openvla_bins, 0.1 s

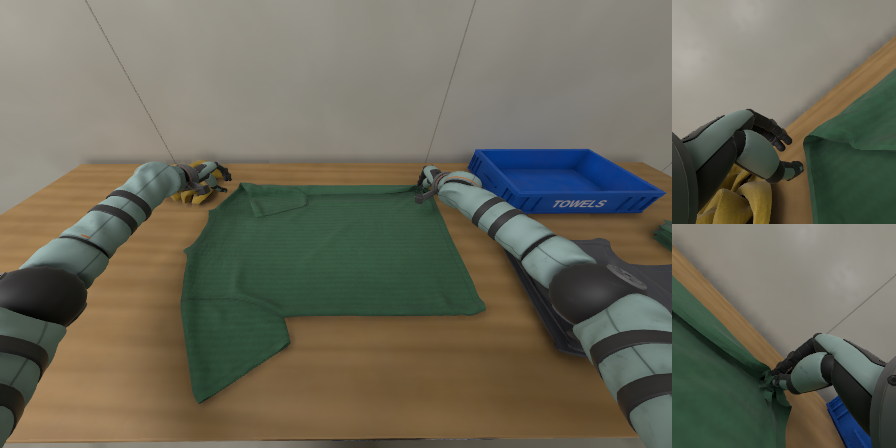R 274 -125 719, -1 26 96, -1 -96 26, 0, tips 11 35 104, 18 42 105, 2 42 104. L -338 -124 688, 22 37 91, -8 93 -36, 26, tips 13 -20 104, 18 -58 105, 3 -59 105. Base. Head 0 28. Camera 441, 0 -72 -70

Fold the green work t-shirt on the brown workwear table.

128 128 128 128 128 128 0 128 128 128 128 128 128 128 128 128 126 128 120 123 133 135 83 128 128 128 128 128 128 128 128 128 128 128 128 128 128
